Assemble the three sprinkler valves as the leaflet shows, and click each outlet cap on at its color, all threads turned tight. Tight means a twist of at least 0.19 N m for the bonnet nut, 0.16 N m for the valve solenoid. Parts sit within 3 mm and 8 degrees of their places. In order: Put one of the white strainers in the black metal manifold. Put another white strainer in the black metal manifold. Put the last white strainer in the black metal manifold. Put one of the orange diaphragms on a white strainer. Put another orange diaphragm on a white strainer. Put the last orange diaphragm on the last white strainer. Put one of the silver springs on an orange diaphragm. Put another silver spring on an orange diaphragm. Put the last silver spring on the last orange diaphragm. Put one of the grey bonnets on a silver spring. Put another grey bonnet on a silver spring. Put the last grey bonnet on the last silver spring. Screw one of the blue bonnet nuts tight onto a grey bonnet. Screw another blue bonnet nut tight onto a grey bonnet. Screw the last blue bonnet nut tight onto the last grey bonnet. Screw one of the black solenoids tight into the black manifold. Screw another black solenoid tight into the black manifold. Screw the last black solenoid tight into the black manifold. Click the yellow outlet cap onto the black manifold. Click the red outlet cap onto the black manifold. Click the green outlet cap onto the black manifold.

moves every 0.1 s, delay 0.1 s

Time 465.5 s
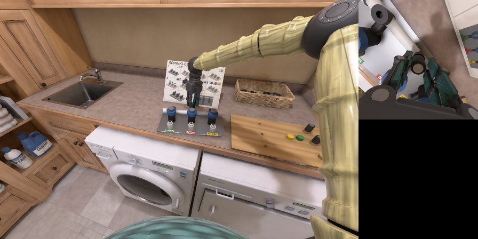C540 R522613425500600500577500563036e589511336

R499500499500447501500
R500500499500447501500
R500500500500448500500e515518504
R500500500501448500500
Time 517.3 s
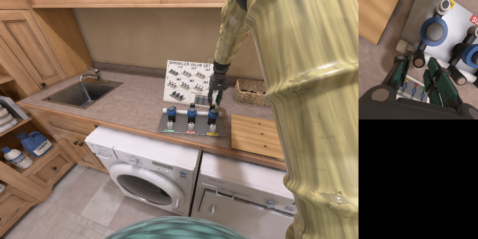C540 R555603420500600500400500492041e536484317

R542485480500473500500e544479484
R548489478500467500500e551481483
R549493477500465500500e555484482
R549494476500465500500e556486481
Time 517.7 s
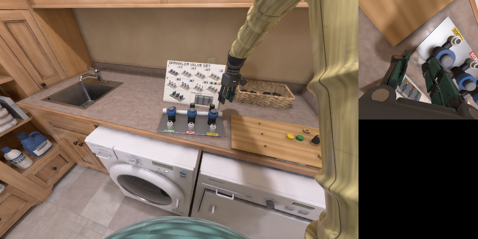C540 R573597412500600501413500451043e557475310

R549495476499466500500e557489480
R549496476500466500500e557493479
R550497476500465500500e557496477
R550497476500465499500e557499475
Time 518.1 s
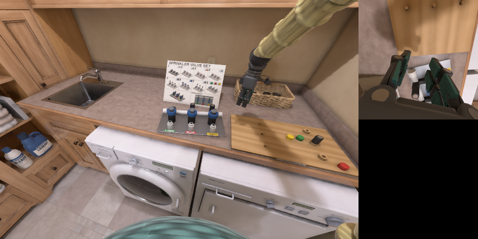C540 R592596402500600500443500418043e576472303

R549498476500466499500
R549499477500466500500
R550500477500465500500
R550501476500465499500e555511471
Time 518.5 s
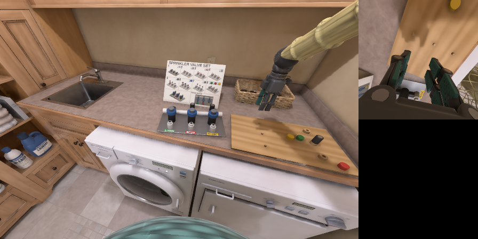C540 R616595391499600501499501400043e607473288

R549501476499466499500e554514469
R549501476499466499500
R548503477500466500500
R545504479500468500500
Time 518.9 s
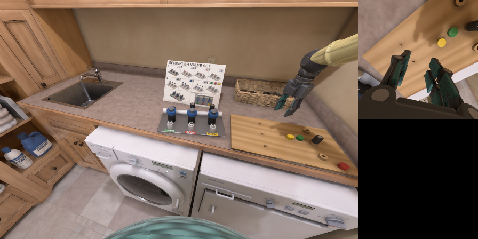C540 R635596381500600500543500410043e624478278

R540507481500472499500e537520475
R532509484500477499500e531519480
R523511488500483499500
R516512492500489499500
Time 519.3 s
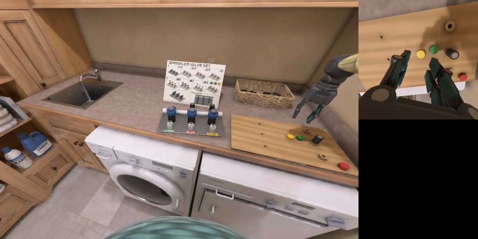C540 R653599373500600500577501436043e641487266

R508511495499494500500
R503508498
R500503500500499499500
hold
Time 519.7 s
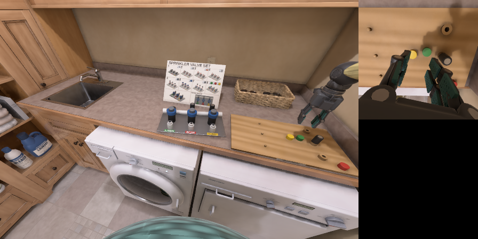C540 R658604371499600500584500445043e646491264

R498499500
hold
hold
hold
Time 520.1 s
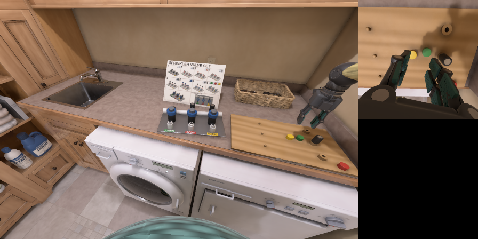C540 R657604371500600500584500446043e646491265

R499499500e495496503
Re484487509
Re475482514
Re472481516
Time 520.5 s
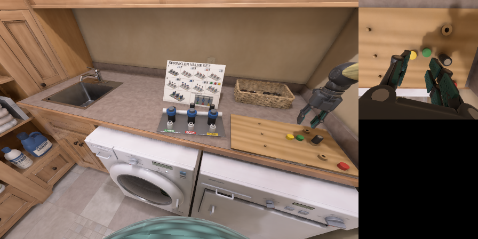C540 R657604371500600500584500446043e639486268

Re471483517
R499500500e471484517
Re472486517
Re472488517
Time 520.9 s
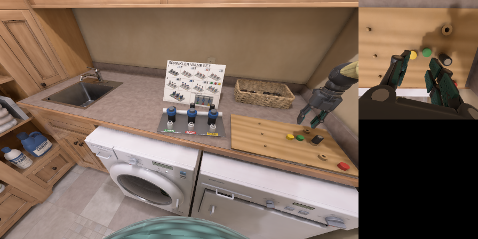C540 R657604371500600500584500446043e630481274

Re472489518
Re472491518
Re472492518
Re473494518
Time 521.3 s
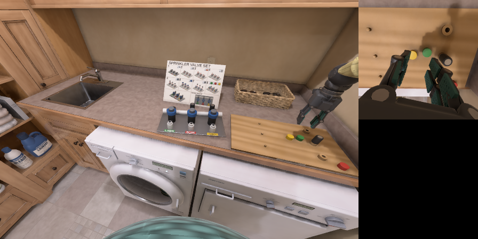C540 R657604371500600500584500446043e618476281

Re482496512
hold
hold
R502494499500499501500
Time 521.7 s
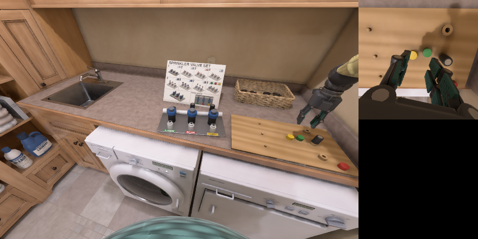C540 R657604371500600500584500446043e611475286

R503489498500497501500
R509491495500493500500
R517498491500488500500
R527507487500482500500
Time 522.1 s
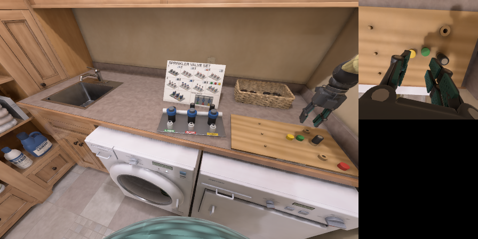C540 R661601369500600500588500452043e616475282

R533514484500478500500
R532516484500478500500
R526516486501481500500
R517516490501487500500
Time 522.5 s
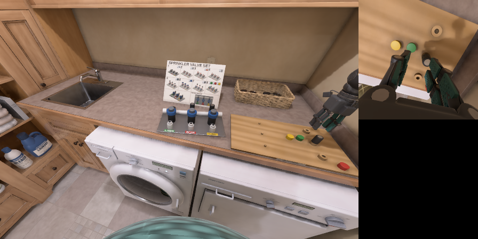C540 R672606364499600500598501478043e626479276

R510516494500492499500
R505513497
R501508499
R499503499500500500500
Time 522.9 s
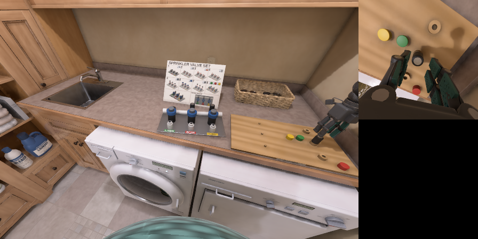C540 R678613360500600500600500492043e633484274

hold
hold
R499499501
hold
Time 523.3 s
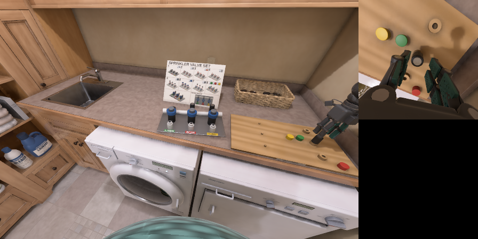C540 R678614360499600500600501492043e634484275

hold
R498499500
hold
hold
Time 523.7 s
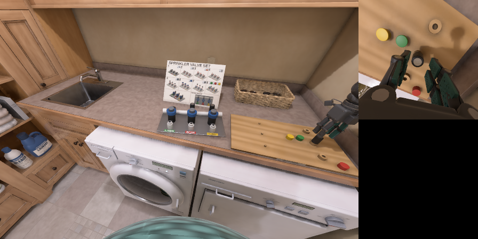C540 R678614361499600500600501492043e634484275

hold
R499504500
R498510500
R498515500
R499516500
